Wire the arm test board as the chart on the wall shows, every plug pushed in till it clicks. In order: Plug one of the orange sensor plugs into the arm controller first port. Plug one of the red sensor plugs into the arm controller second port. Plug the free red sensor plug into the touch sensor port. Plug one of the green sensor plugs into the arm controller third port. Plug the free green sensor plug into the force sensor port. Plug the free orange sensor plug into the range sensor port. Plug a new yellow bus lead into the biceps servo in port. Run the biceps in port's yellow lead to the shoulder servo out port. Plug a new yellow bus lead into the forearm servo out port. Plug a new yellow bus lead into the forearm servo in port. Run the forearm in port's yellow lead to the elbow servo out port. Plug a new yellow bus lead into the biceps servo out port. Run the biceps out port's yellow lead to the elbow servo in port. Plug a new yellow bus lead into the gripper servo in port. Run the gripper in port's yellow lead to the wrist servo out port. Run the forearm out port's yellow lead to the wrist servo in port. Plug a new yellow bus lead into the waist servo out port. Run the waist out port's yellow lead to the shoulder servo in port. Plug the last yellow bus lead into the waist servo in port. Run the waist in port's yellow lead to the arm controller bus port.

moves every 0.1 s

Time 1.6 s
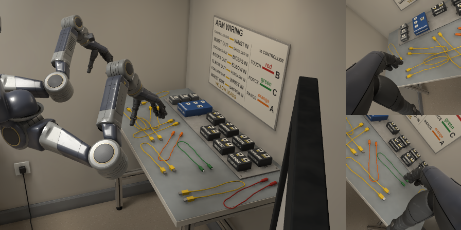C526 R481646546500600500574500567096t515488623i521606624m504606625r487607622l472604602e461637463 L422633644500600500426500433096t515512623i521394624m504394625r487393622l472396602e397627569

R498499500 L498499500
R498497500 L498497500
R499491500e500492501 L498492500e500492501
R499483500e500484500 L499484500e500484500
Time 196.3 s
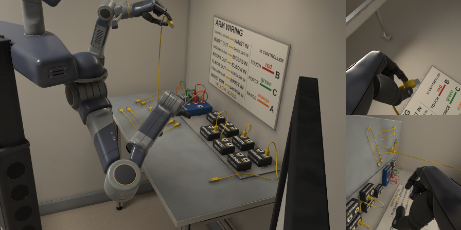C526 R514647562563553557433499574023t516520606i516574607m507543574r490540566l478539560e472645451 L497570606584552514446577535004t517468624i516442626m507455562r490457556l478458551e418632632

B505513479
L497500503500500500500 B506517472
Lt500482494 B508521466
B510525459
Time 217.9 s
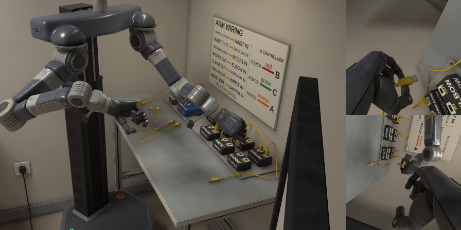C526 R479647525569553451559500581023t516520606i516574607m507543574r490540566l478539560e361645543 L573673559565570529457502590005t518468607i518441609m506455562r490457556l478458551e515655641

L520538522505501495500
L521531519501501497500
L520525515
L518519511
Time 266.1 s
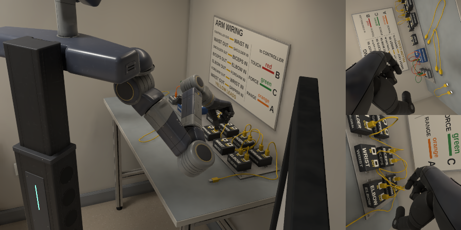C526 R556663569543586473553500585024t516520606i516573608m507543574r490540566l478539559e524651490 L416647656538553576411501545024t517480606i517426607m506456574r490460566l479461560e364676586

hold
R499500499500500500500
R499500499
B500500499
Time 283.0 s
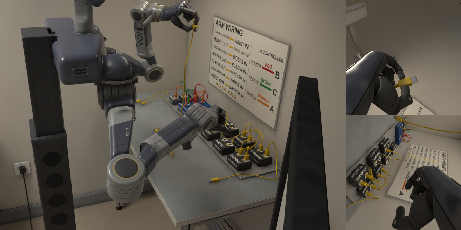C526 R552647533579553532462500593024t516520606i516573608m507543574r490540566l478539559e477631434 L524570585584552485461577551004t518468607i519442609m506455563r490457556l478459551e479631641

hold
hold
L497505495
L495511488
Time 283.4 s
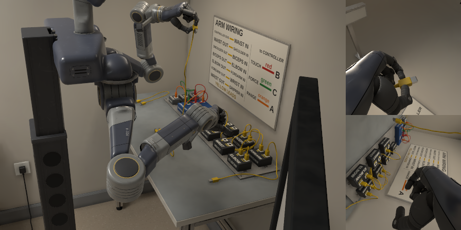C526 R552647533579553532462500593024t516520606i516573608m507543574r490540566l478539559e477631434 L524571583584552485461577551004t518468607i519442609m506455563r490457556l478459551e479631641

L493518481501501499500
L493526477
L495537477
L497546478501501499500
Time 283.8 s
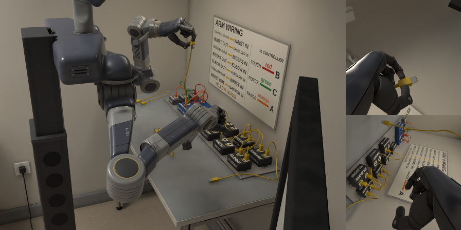C526 R552647533579553532462500593024t516520606i516573608m507543574r490540566l478539559e477631434 L522585573584552485462577552004t518468607i519442609m506455563r490457556l478459551e477642635

L501554485
L506557495503501500500
L508556509509501503500
L509553520514502506500
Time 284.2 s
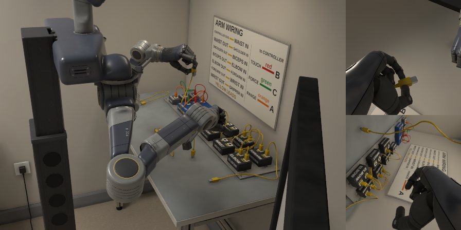C526 R552647533579553532462500593024t516520606i516573608m507543574r490540566l478539559e477631434 L525610573583555489462570560004t518468607i519442609m506455563r490457556l478459551e456665629

L510549529516502507500e464513509
L510547534516502508500e469508510
L510546537516502507500e473506506
L511544538516502506500e477504504
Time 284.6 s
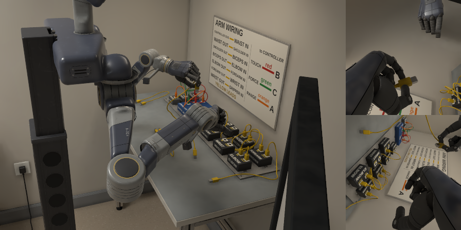C526 R552647533579553532462500593024t516520606i516573608m507543574r490540566l478539559e477631434 L530631589577564501458550576004t518468607i519442609m506455563r490457556l478459551e441670632

L512543539516502506500
L514542540515502506500
L516541540515502506500
L518540540515502505500
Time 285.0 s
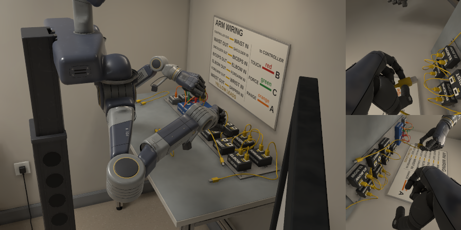C526 R552647533579553532462500593024t516520606i516573608m507543574r490540566l478539559e477631434 L538650606572568514457527586004t518468607i519442609m506455563r490457556l478459551e435670634

L520539540514502504500
L522538540513502504500
L524537539511502503500t502488494
L527536538508501502500
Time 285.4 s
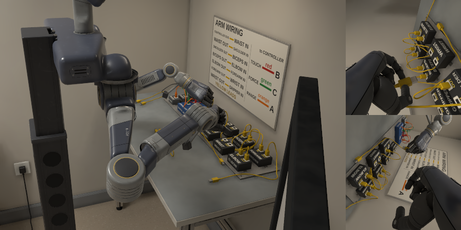C526 R552647533579553532462500593024t516520606i516573608m507543574r490540566l478539559e477631434 L549668624569569524459509591004t519468607i519442609m506455563r490457556l478459551e436667638

L530534537507501501500
L533533536506502501500
L534529531505501500500
L533524526504501500500
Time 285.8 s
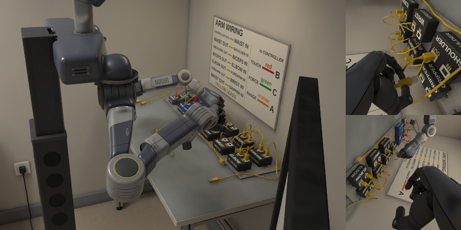C526 R552647533579553532462500593024t516520606i516573608m507543574r490540566l478539559e477631434 L564682639568568528461501592004t519468607i519442609m506455563r490457556l478459551e445662643

L531519522t500486492i502515491
L528515517e527483502
L523512512e524485500
L518508509
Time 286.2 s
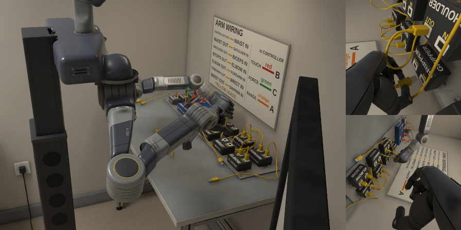C526 R552647533579553532462500593024t516520606i516573608m507543574r490540566l478539559e477631434 L576689646568568528462500592005t519468607i518442609m506455563r490457556l478459551e457654644

L510504504
hold
hold
hold
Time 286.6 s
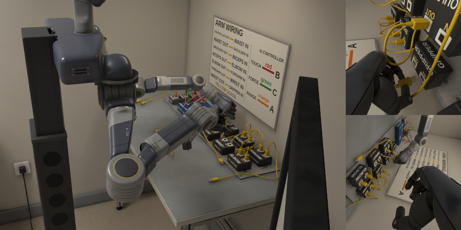C526 R552647533579553532462500593024t516520606i516573608m507543574r490540566l478539559e477631434 L578690647568567529461500592005t519468607i518442609m506455563r490457556l478459551e460653643

L499503501502499500500
L500507502504499501500
L499507501
L499505500
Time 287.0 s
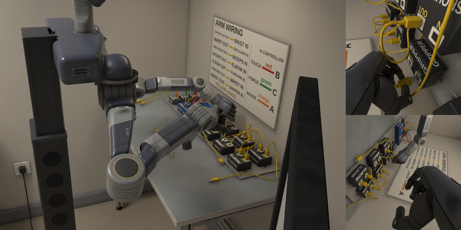C526 R552647533579553532462500593024t516520606i516573608m507543574r490540566l478539559e477631434 L578692648567567532461496592005t519468607i518442609m506455563r490457556l478459551e460653643

L499504500
L499503500
L498503500
L498504499
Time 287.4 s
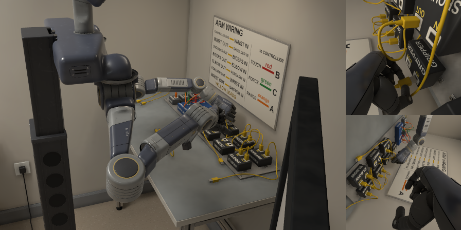C526 R552647533579553532462500593024t516520606i516573608m507543574r490540566l478539559e477631434 L578693648568567532461497592005t518468607i518442609m506455563r490457556l478459551e460653642

L497505499
L496505498
L496505499
L496505499
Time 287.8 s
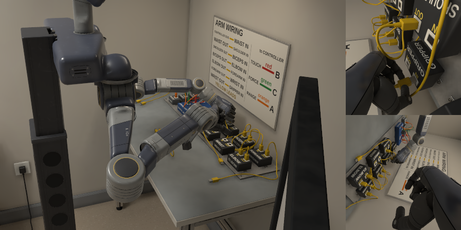C526 R552647533579553532462500593024t516520606i516573608m507543574r490540566l478539559e477631434 L577694647568566532460497592004t518468607i518441609m506455563r490457556l478459551e460654642

hold
hold
hold
hold
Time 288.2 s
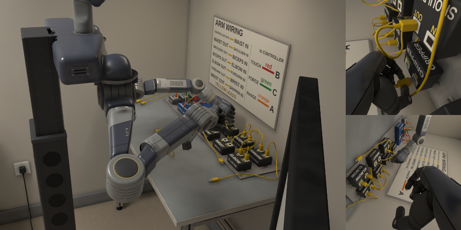C526 R552647533579553532462500593024t516520606i516573608m507543574r490540566l478539559e477631434 L577694647568566531461497592004t518468607i518442609m506455563r490457556l478459551e459654642

L498504499499500500500t502484491i504518489
L497505499497500499500t502481489i504520487
L497506499
L497506500498500500500t503481489i505521486
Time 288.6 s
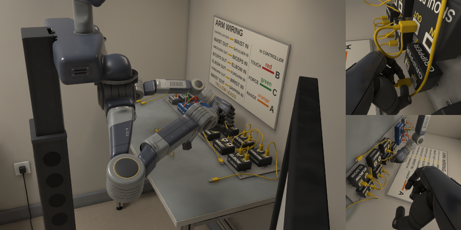C526 R552647533579553532462500593024t516520606i516573608m507543574r490540566l478539559e477631434 L577695646569567529461500592004t517467607i519441609m506455563r490457556l478459551e459655641

L497508500
L497509500
L497511501
L497512501
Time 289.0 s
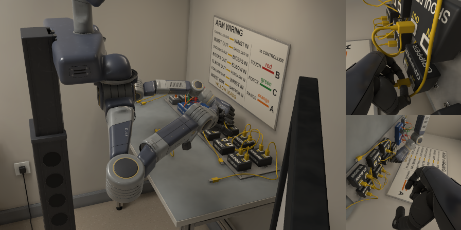C526 R552647533579553532462500593024t516520606i516573608m507543574r490540566l478539559e477631434 L577695646569566529461501592004t516467606i518441609m506455563r490457556l478459551e459655641

L497514502
L497515502
L497515502
L498513502
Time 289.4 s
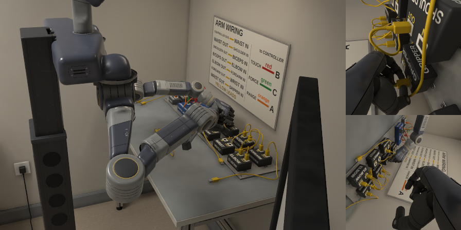C526 R552647533579553532462500593024t516520606i516573608m507543574r490540566l478539559e477631434 L577697646569566529461501592004t515467606i518441610m506455563r490457556l478459551e459655640

hold
hold
hold
L498504501500500501500
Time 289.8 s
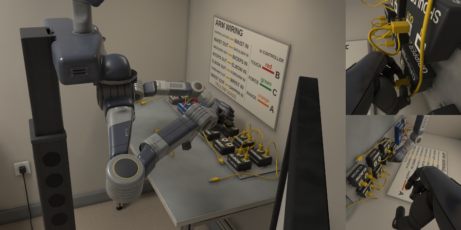C526 R552647533579553532462500593024t516520606i516573608m507543574r490540566l478539559e477631434 L577697647569566529461501592004t515467606i518441610m506455563r490457556l478459551e460655640

L498498500500500500500t503488493i503514490m500500502r500501502l500500501
L498497500t502501499i500498496m500501507r500501504l500501503
L497496500t500508499i498487498m500500508r500503507l501502507
L494490498t499513501i497485499m500500506r500502508l500501504
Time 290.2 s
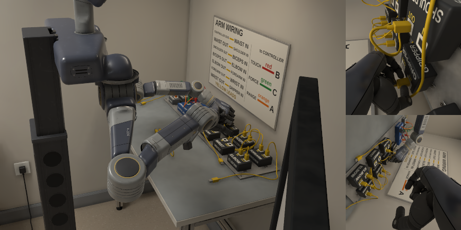C526 R552647533579553532462500593024t516520606i516573608m507543574r490540566l478539559e477631434 L576696647569567529461501592011t517471605i518434607m506456570r490459561l479460556e459656640

L490482497t499511500i497487500m500500505r500501505
L484477498t500506501i499495500r500500502l500500502e485501510
L478473498499499501500i499500500r500500501
L471468499498498504500i500501500r500500501
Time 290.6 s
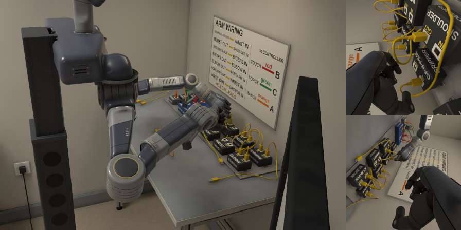C526 R552647533579553532462500593024t516520606i516573608m507543574r490540566l478539559e477631434 L568685646568568529460501591024t516480607i516426608m506456574r490460565l478460558e451657644

L465465499497496507500l500500501
L459465499496495510500
L457467499494494511500
L458470499494494511500l501501501
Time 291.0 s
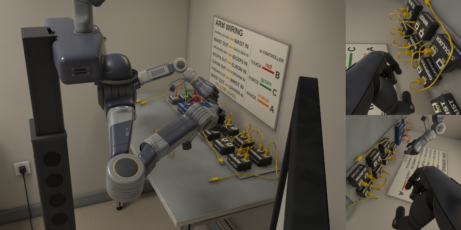C526 R552647533579553532462500593024t516520606i516573608m507543574r490540566l478539559e477631434 L550671645555578529452501588024t516480607i516426607m506456574r490460566l478460559e442658649

L460474498494494511500
L464479496495495510500
L470485494496496508500e491496507
L482492496
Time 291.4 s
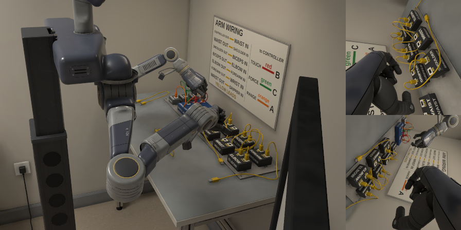C526 R552647533579553532462500593024t516520606i516573608m507543574r490540566l478539559e477631434 L536663644543586528446500584024t516480607i516426607m506456574r490460566l479461560e437656652

L494497499499499502500
hold
hold
hold
hold
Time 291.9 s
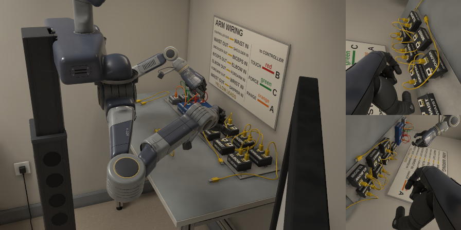C526 R552647533579553532462500593024t516520606i516573608m507543574r490540566l478539559e477631434 L535663644542587527446500584024t516480607i516426607m506456574r490460566l479461560e437656652

hold
L499499499
hold
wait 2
L493493499502502496500
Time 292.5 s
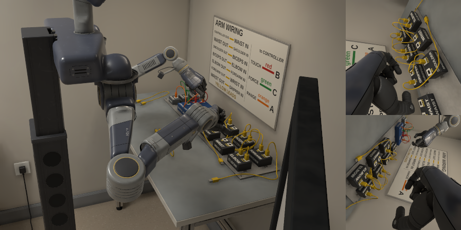C526 R552647533579553532462500593024t516520606i516573608m507543574r490540566l478539559e477631434 L535663643542586527446500584024t516480607i516426607m506456574r490460566l479461560e437656652

L485486499504503492500
L475482498506504490500
L467481498507505488500
L461482498508506487500
